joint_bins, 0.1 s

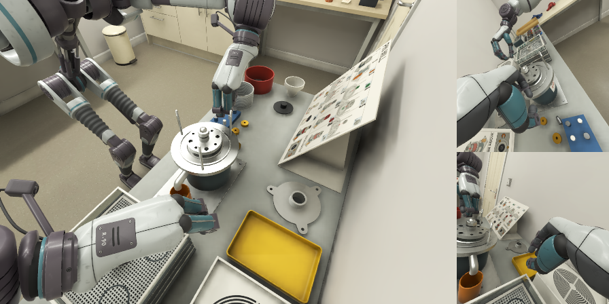R joints -39 115 70 83 153 -41 -52, 857 -357 180, 15 46 -87, 69 58 43, 15, tips 21 40 153, 30 76 154, 6 75 154. L joints 120 34 -75 98 98 -65 -18, 741 -38 154, 1 -3 -100, -18 98 -3, 11, tips 24 -36 134, 26 -80 136, 9 -54 93. Torso joints 286. Base. Camera 978 -442 540, -31 55 -77, 86 50 1

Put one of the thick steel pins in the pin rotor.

128 128 128 128 128 128 128 32 128 128 128 128 128 128 128 128 128 128 131 126 134 117 132 146 23 128 128 128 128 128 128 128 128 128 128 128 128 128
